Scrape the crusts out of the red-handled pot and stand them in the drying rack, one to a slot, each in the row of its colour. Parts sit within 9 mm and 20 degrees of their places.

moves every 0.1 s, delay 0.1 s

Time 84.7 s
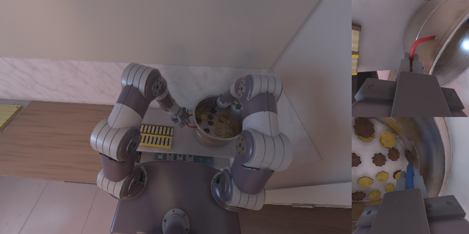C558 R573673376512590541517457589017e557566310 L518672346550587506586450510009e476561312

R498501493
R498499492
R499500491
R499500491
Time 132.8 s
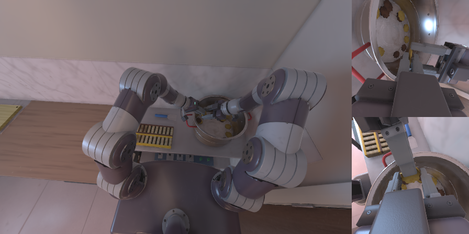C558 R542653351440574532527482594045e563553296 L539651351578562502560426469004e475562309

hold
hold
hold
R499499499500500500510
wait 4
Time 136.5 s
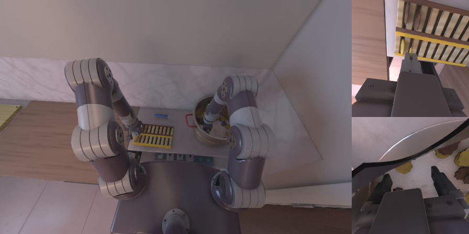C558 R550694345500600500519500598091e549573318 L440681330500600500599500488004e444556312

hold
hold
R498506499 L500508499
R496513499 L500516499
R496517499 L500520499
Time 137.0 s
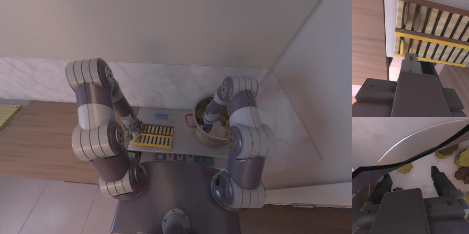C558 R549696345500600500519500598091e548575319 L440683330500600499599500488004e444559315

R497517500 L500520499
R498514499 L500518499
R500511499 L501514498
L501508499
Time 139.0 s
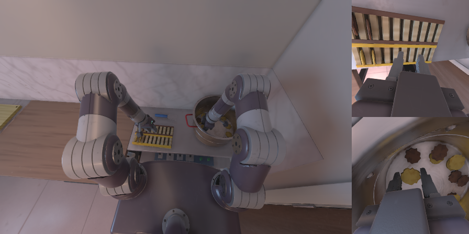C558 R546684347479597512521493598044e554566310 L470676337533594501593468481032e452560304

R495461505507500514500 L560473512501502487500
R495461505507500515500 L559473513502502487500
R495462504507500515500 L559472513502502487500
R496463504507500515500 L559471513502502487500
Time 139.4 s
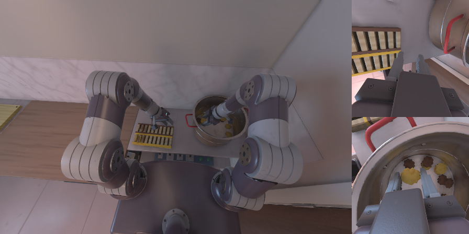C558 R544668350459588523524486596044e559559300 L496665343549587502585452477032e461558302

R496466503506499514500 L559471512502502487500
R496470502506499513500 L558471512502502486500
R496476502505500511500 L558470512502502485500
R497482501503500508500 L555472511502503484500
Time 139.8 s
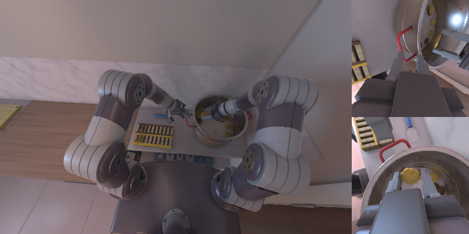C558 R542655351443577530526482595044e561555294 L521653348565576503574438473032e468558302

R498490500502500505500 L545482509503502484500
L532493505503501486500
R499499499 L522502502502501491500
L516508500500501497492
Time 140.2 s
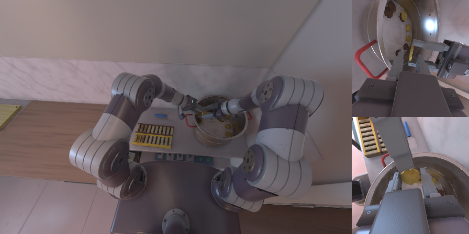C558 R542652352440574531527482595044e562555293 L537649351578563503560426469032e472563305

L508507499
L502502499500499500476
hold
L499499498
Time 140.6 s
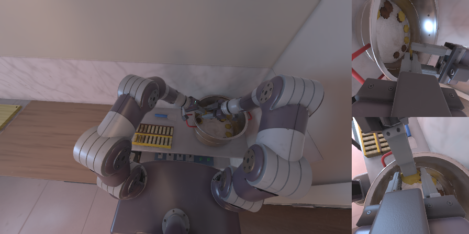C558 R542652351440574531527481595045e562555293 L539650351578563503560426470004e474565306

hold
hold
hold
R499499499500500500510
hold
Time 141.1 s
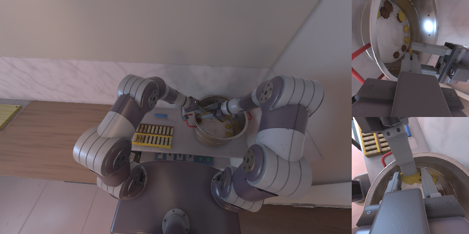C558 R542652351440574531527481595056e562555293 L539651351578562503560426470004e474565305

hold
hold
R500502501499501498500 L495497499
R501507502497502497500 L487493498500500502500
R501511503496502495500 L474493496499500507500
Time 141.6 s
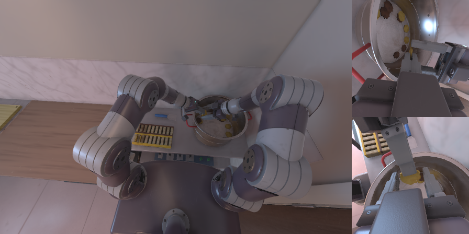C558 R542653352441575531527482595056e562555294 L538650351578563503560426470004e472563305

R502513505495502494500 L461497493497499515500
R504515507494503493500 L449505489497497519500
R505522507491505491500 L443511487497497519500
R505525509491506489500 L440517485497498518500
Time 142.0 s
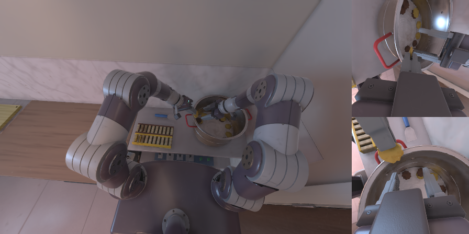C558 R544662355452584525531490595056e560558300 L517651347561579503577442474004e467555300

R505526510491507488500 L439521485497498517500
R506526510491508487500 L440524484498498515500
R506527510491508487500 L441524484498498514500
R506527510491508487500 L441524483498497514500
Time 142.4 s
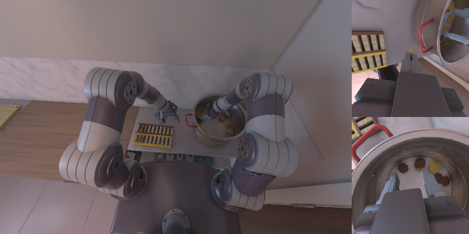C558 R546672359468593517538496592056e557564309 L495659341545590502587457478004e460553298

R506527510492508488500 L441524484498497514500
R505527509492508488500 L441524484499498514500
R505526509493509488500 L441524484499498515500
R504522508494508489500 L443524484499497515500
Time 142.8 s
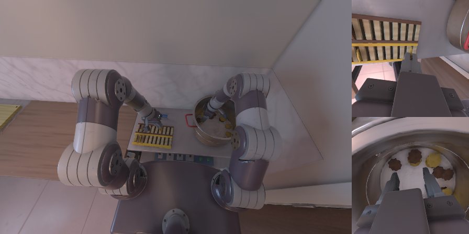C558 R549684364486599507549501587056e552573319 L470670335527596501595474482004e453555299

R503518504496506492500 L446523485499496516500
R502514501497504494500 L457519488499496516500
R502511500498503495500 L473514493499497514500
R502508500499503496500 L487509497499498509500
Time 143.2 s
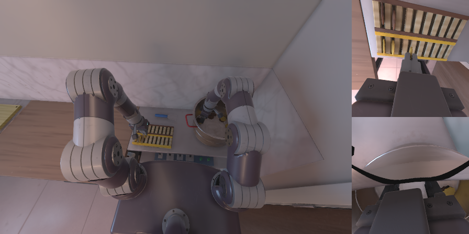C558 R550692366498600501556500583056e549580323 L450679330506600500599494487004e449557305

L496504498500499504500
hold
R500499498
hold
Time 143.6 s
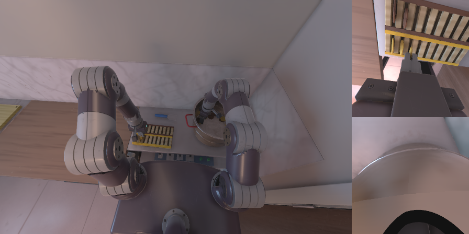C558 R551694366500600501558499582056e549581323 L447680329500600500599500489004e450557306

hold
R498505500500500500460 L500508499
R495511501500500500460 L499516499
R495515502500500500460 L499520500
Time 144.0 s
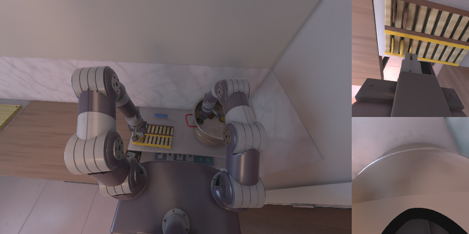C558 R550696366500600500558499582035e548583324 L447683329500600500599500489004e449560309

R497515501500500500489 L500520499
R499513500 L500518499
R500510499 L500515498500500500510
R501506498 L500508499
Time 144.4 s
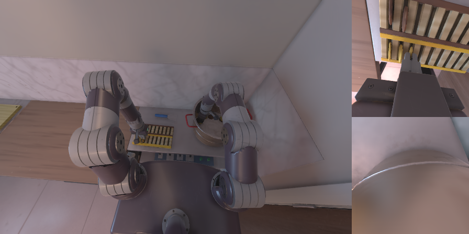C558 R549701367500600500558499582007e548587326 L447692329500600500599500488004e449567313

hold
R501506498499500500500
L501499500
hold
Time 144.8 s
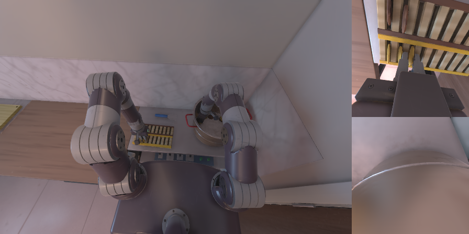C558 R549701368500600501558500582007e548588327 L447693330500600500599499488014e449568315

hold
R505504495 L503491501501501498500e499493498
R509502492 L508483503501501495500e500487489
R512502490 L519476507501502490500
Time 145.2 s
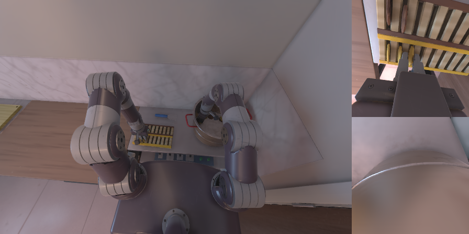C558 R550703367500600500558500582007e549588326 L448692330503600500599497488014e449566312

R514502489 L530472511502503486500
R515502488 L537469515502503484500
R514502489 L540470517502503485518
R514502490 L541470518502503485500
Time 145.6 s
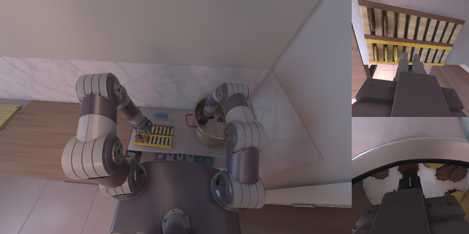C558 R555702363500600501558500582007e552586325 L461679336522598502596479484014e451560304

R514502490 L541469518502502485500
R513502490 L540468517502502485500
R512501490 L539467516503503485500
R507497493 L539466516503502484500
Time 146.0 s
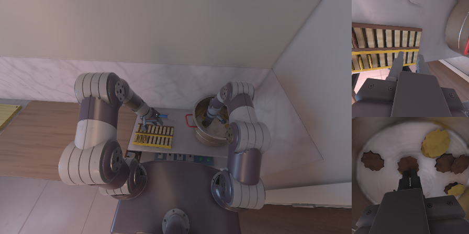C558 R560702360500600501558500582007e556584324 L478666343542591504589460480032e454557300

R502492497500500499540 L538465516503502484500
R496490502500500500540 L536466515503502484500
R491492504500500500536 L534469514502502485500
R489494506 L527476511502501488500
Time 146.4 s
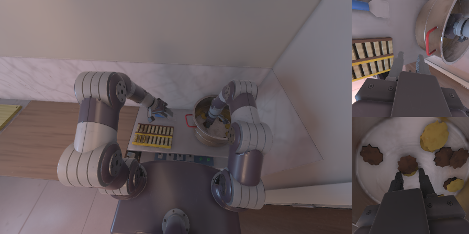C558 R560699359500600500558500582047e554582323 L494652350561579507578442475032e456556299

R489495507 L519483507501501491500
R493496504 L510490503
hold
hold
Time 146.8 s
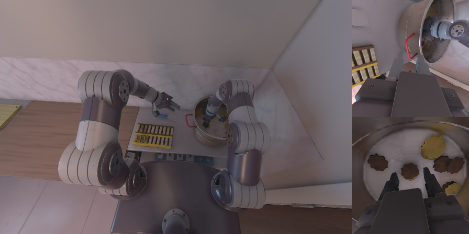C558 R556697362500600500558499582058e552582323 L501646353569572507571435474032e457556300

L500500499
hold
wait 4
L499499498
hold
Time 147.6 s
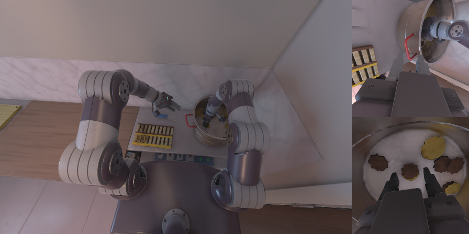C558 R556697362500600500558500582058e552582323 L501646353569572507571435474032e457556300

hold
hold
R500505498
R500511497
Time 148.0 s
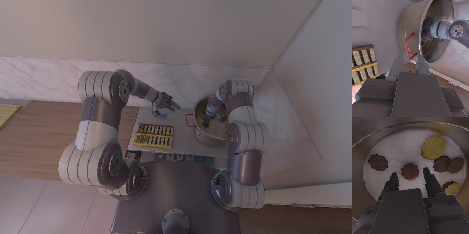C558 R556698362500600500558500582058e553582323 L501646353569572507571435474032e457556300

R500513498
R500511499500500500500
R500506499
hold
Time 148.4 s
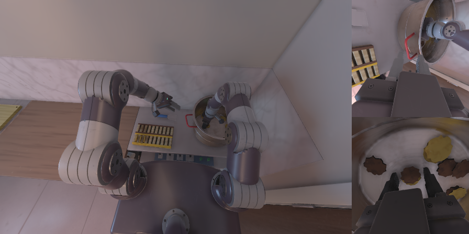C558 R556703361500600500558500582058e553586325 L501646353569572507571435474032e457556300

hold
R500499499500500500484
hold
hold
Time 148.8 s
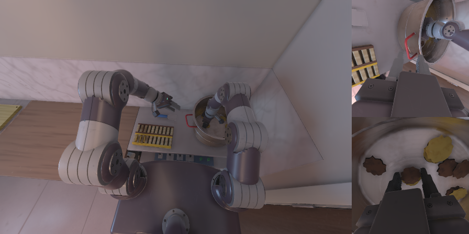C558 R556703361500600500558500582045e553586325 L501646353569572507571435474032e457556300

hold
hold
hold
R498490499501499502500 L506500498501500499500
R497479498502497504500 L512500498
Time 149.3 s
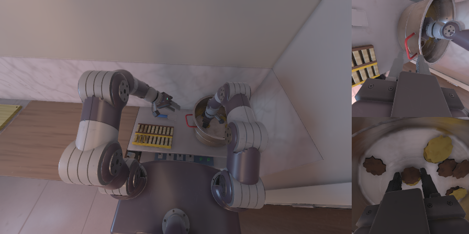C558 R556702361499600501557500582045e553585324 L502646353569572507571434473032e457556300

R494467495505494509500 L517499497500501498500
R490459492508491513500 L520499497500501498500
R487454490510490515500 L525499497500501498500
R484451488510489517500 L530499497500501497500
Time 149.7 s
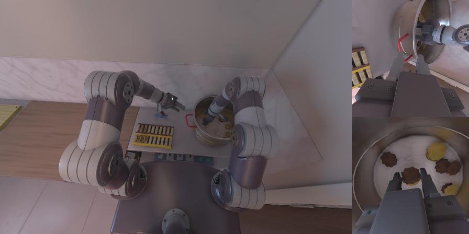C558 R552685359482598511547499588045e556570315 L511646352571570506569433472032e461557301

R483449487512488518500 L534499496501501496500
R483449488514488519500 L535499496501502496500
R484451488515489519500 L534499496500502496500
R486455490515489518500 L532500497500501496500
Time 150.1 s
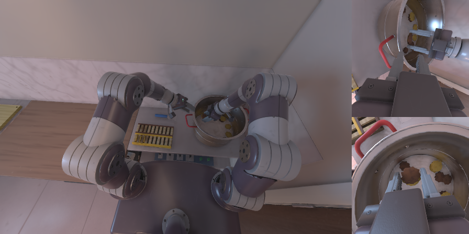C558 R545664354455586524533491594045e560559300 L526647351575566504564429471032e467560302

R490465492512492514500 L526502498501501496500
R493476495509495510500 L520504499501501496500
R495487497505497506500 L516505499
L513506499500500498500
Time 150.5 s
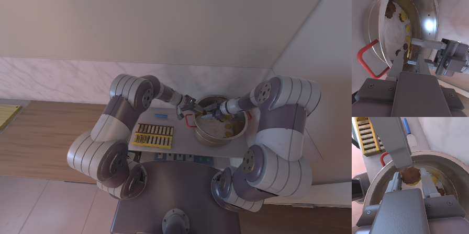C558 R542653352441574531527481595045e562556293 L536649351578563503561427469032e471563304

L510506499
L508505499500500500492
L505502499
L501500499
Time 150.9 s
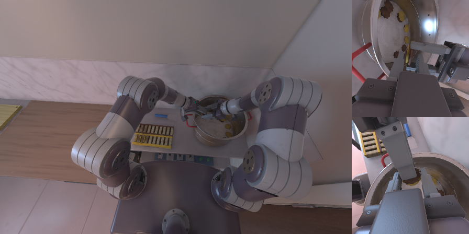C558 R542653352440574531527482595045e562556293 L539651351578563503560426470024e474565305

hold
L499499499500500499476
hold
L500498499
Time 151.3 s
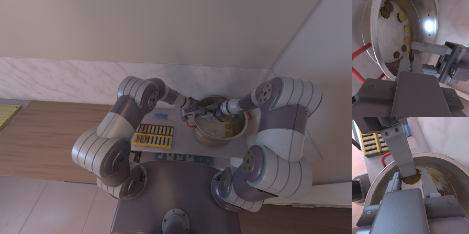C558 R542653352440574531527481595045e562556293 L539651351578562503560426470009e474566305

hold
hold
hold
hold
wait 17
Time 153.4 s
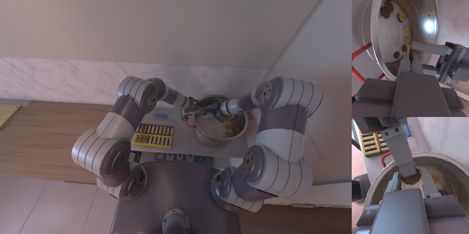C558 R542653352440574531527481595046e562556293 L539651351578562503560426470008e474565305

hold
hold
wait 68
R498500499500500500510
R498500499500500500507
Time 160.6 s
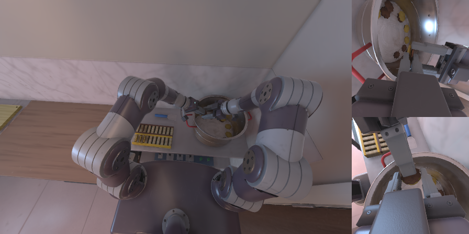C558 R542653352440574532527481594056e562556293 L539651351578562503560426470008e474565305

R499500499
R499500499
R498501499
R498501499500500500489
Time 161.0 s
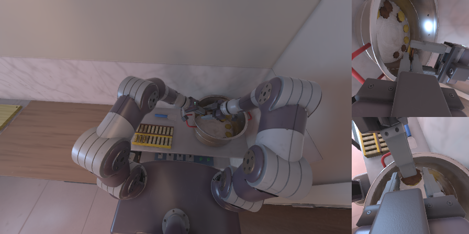C558 R541653352440574531527481595053e562556293 L539651351578562503560426470008e474566305

hold
R499499499
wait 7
L500499499501500500522
hold
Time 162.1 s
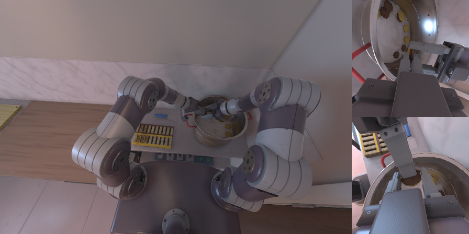C558 R541654352440574532527481595046e562556294 L539651351578562503560426470014e474565305

hold
hold
L496498499
L489494499500500501500
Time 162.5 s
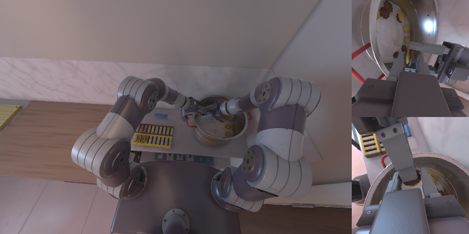C558 R541654352440574531527482595045e562556294 L539651351578562503560426469030e473565305

L479492500500499502500
L467492501500499503500
R501502499499500498500 L457494501499498505500
R505510500497500495500 L452496502499498505500
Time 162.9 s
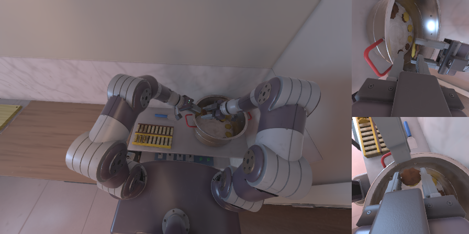C558 R541654352441575531527482595045e562556294 L526648352575566505564429471030e467561303

R509521502495500490500 L452497502500498505500
R515534504493500485500 L453497503500498505500
R519542505492500482500 L458497502500498505500
R521545505491500480500 L468498501499499504500
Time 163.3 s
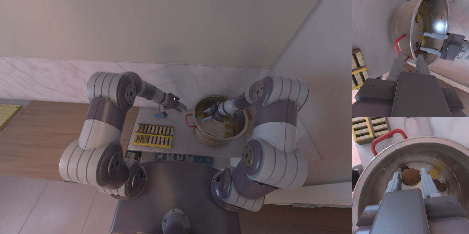C558 R548668353456587522523487597045e562561302 L506646353571570507569433473030e459557300

R522545505491500480500 L479499501
R523545506492500481500 L490499500500500501500
R523545506493500482500
R522544505493500482500
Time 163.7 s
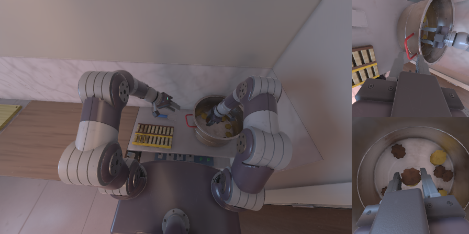C558 R558688356481598509520495598045e560573314 L501646353569572507570434473030e457556300

R518538504493500484500
R511528502495500488500
R505517500497500492500
R502507499
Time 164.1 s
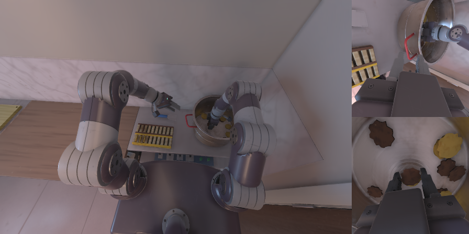C558 R563701357499600500519500598045e557583322 L501646353569572507571434473030e457556299

hold
hold
hold
hold
R500502499
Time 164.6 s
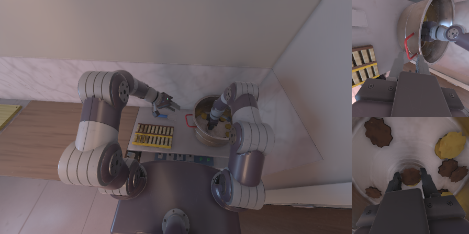C558 R563702357500600500519500598045e557584322 L501646353569572507571434473030e457556300

R500504499
R500504499
R500503500500500499510
hold
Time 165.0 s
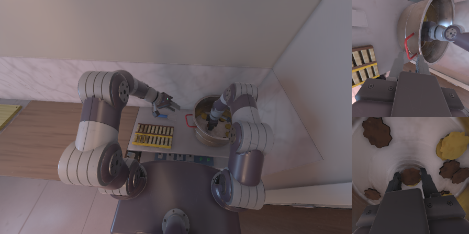C558 R563704357500600500519500598055e557586323 L501646353569572507571434473030e457556300

hold
hold
R499499498
R496497499
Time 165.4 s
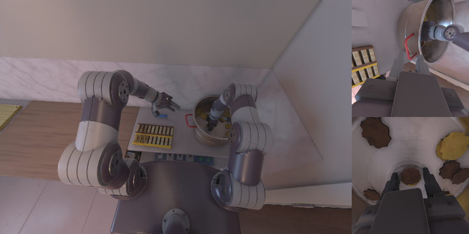C558 R563704357500600500519500598055e557586323 L501646353569572507571434473030e457556300

R494495500
R496496500
hold
hold
